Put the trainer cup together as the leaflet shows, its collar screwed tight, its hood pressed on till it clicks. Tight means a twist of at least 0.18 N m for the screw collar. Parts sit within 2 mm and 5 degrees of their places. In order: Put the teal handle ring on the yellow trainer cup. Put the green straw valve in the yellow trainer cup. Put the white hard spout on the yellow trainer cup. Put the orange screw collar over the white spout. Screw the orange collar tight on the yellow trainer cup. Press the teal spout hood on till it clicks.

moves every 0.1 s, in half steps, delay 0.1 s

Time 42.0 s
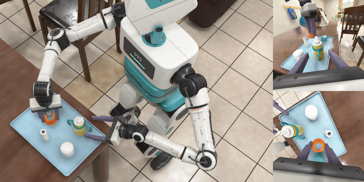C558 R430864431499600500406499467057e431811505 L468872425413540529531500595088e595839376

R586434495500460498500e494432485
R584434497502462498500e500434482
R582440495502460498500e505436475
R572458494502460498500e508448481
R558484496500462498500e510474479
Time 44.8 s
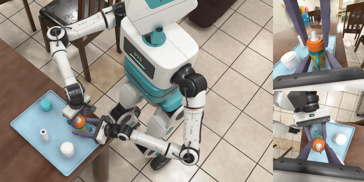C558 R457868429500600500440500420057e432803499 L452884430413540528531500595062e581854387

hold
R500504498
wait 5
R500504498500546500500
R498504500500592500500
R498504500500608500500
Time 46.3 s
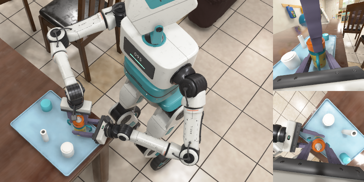C558 R457868429500600500406500534057e432806500 L452884430413540528531500595057e581854387

R500504500500608500500
R500504500500608500500
R500504500500610500500
R500504500500610500500
R500504500500610500500
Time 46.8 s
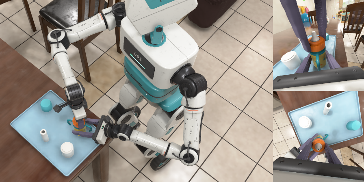C558 R457868429500600500480500598057e432808500 L452884430413540528531501595057e581854387

R500504500500608500500
R500504500500592500500
R500504500500570500512
R500504500500540500500
hold
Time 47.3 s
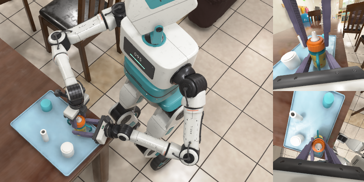C558 R457868429500600500559500581057e433810499 L452884430413540528531501595057e581854387

hold
hold
hold
R500498500500494500500
R500498500500454500500
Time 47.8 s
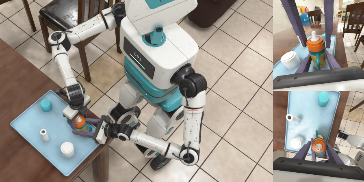C558 R457869429500600500559500581069e433811499 L452884430413540528531500595057e581854387

R500500500500412500500
R500500500500394500500
R500498500500390500500
R500498500500388500500
R500500500500388500500
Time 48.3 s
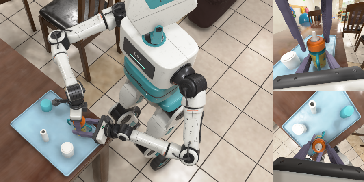C558 R457868429500600500478500597069e432808499 L452884430413540528531500595057e581854387

R500500500500390500500
R498498500500390500500
R500498500500390500500
R500500500500390500500
R500500500500390500500
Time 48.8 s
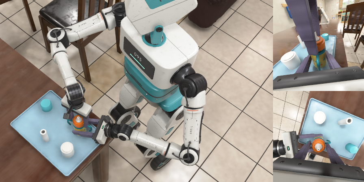C558 R457868429500600500402500518069e432805500 L452884430413540528531500595057e581854387

R500500500500390500500
R500500500500390500500
R500500500502390500500
R500500500502390500500
R500500498500388500500
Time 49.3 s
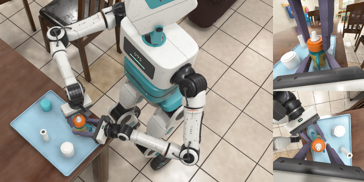C558 R457868429500600500427500431069e432803499 L452884430413540528531500595057e581854387

R500500498500388498500
R500500500500390500500
R500500500500390500500
R500500502500390500500
R500500500500390500500
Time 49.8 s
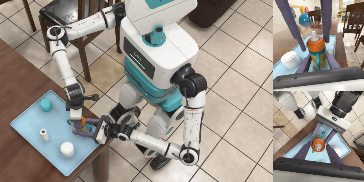C558 R457868429500600500524500403069e431802500 L452884430413540528531500595057e581854387

R500500500500392500500
R500500500500408500500
R500500500500430500477
R500500500500462500500
R500500500500488500500
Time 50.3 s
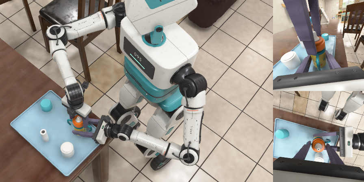C558 R457868429500600500588500452069e431801500 L452884430413540528531500595057e581854387

hold
hold
hold
R500500500500508500500
R500502500500546500500
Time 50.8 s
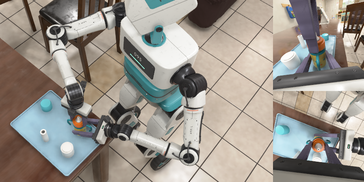C558 R457868429500600500588500453056e431801500 L452884430413540528531500595057e581854387

R500502500500588500500
R500502498500606500500
R500502498500610500500
R500502500500612500500
R500502500500612500500
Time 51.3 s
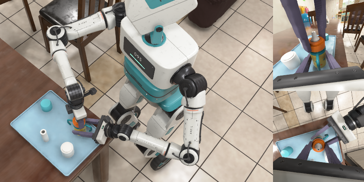C558 R457868429500600500512500401056e432802499 L452884430413540528531500595057e581854387

R500502500500610500500
R500502500500610500500
R500502498500610500500
R500502498500610498500
R500502498498610498500
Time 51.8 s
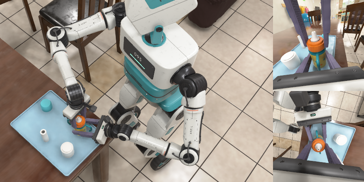C558 R456868429500600501420500440056e432804499 L452884430413540528531500595057e581853386

R500502500498610500500
R500502498498612500500
R500502498500612500500
R500502498500610500500
R500502498498610500500
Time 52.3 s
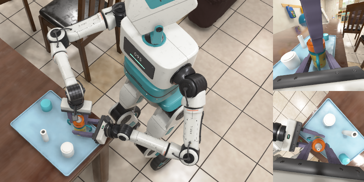C558 R457869429500600501405500531056e432806499 L452884430413540528531500595057e581854387

R500502498498610500500
R500502498498610500500
R500502498498612500500
R500502498498612500500
R500502498498610500500
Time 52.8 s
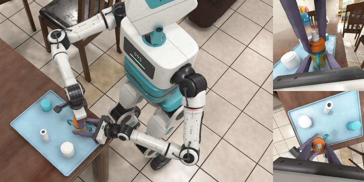C558 R457869429500600500479500598056e433809499 L452884430413540528531500595057e581854387

R500502498500606500500
R500500498500592500500
R500502498498572500500
R500502500498540500500
hold
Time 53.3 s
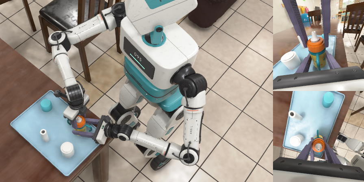C558 R457869429500600500558500581056e433811499 L452884430413540528531500595057e581854387

hold
R500500498500500500513
hold
hold
hold
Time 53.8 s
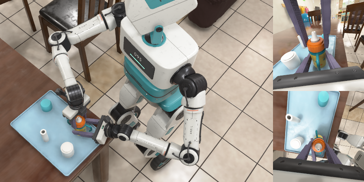C558 R457869429500600500560499580069e433811499 L452884430413540528531500595057e581854387

R498500500500492500500
R498500500500456500500
R500500500500416500500
R500500500498396500500
R500500502498394500500
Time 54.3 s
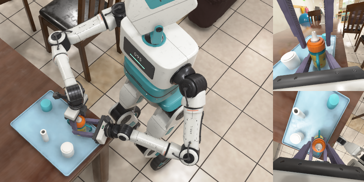C558 R457869428500600500511500599069e433809499 L452884430413540528531500595057e581854387

R500500502500394500500
R500500500500394500500
R500500498500394500500
R500500500500394500500
R500500500500394500500
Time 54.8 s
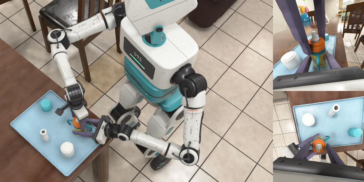C558 R456869429500600500428500570069e432807499 L452884430413540528531500595057e581854387

R500500500500394500500
R500500500500394500500
R500500500500394500500
R500500500500394500500
R500500500500394500500
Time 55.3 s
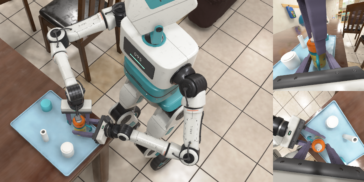C558 R457869429500600500403500476069e432805499 L452884430413540528531500595057e581854387

R500500500500394500500
R500500500500394498500
R500500500500394498500
R500500500500394500500
R500500500500394502500
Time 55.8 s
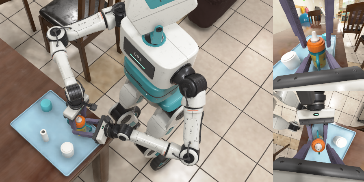C558 R457869429500600500469500405069e431803500 L452884430413540528531500595057e581854387

R500500500500394500500
R500500500500394500500
R500500500500394500500
R500500500500394500500
R500500500500398500500
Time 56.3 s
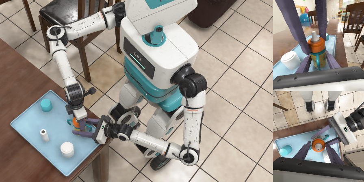C558 R457869429500600500571500430069e431801500 L452884430413540528531500595057e581854387

R500500500500412500500
R500500500500432500477
R500500500500462502500
hold
hold
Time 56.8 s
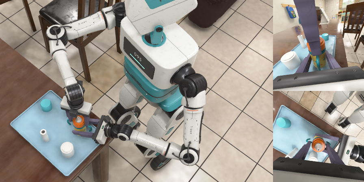C558 R457869429500600500597500474069e431801500 L452884430413540528531500595057e581854387

hold
hold
R500500500500508500500
R500500500500546498500
R500500500500588498500
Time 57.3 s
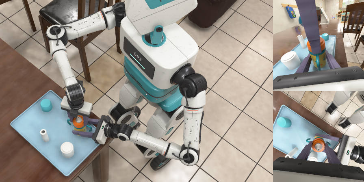C558 R457869429500600500592500460056e431801500 L452884430413540528531500595057e581854387

R500500500500608500500
R500500500500610500500
R500500500500610498500
R500500500500610498500
R502500498500612500500
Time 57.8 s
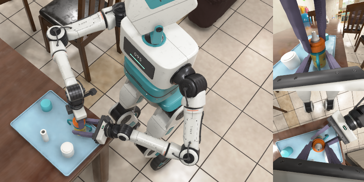C558 R456869429500600500512500401056e432802499 L452884430413541528531500595057e581854387

R502500498500612500500
R500500500498610500500
R500500500498610500500
R500500498498610500500
R500500498498610500500
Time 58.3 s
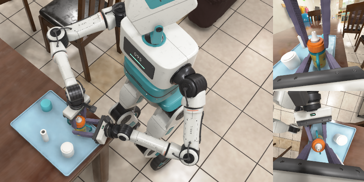C558 R457869429500600501420500440056e432804499 L452884430413540528531500595057e581854387

R500500498498610500500 L500500500
R500500498498610500500
R500500498498610500500
R500500500498612500500
R500500500498612500500
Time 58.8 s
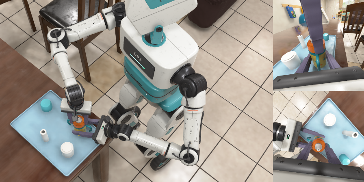C558 R457869429500600500409500540056e432807499 L452884430413540528531500595057e581854387

R500500500500610500500
R500500498500610500500
R500500498500610502500
R500500500500610502500
R500500500500608500500
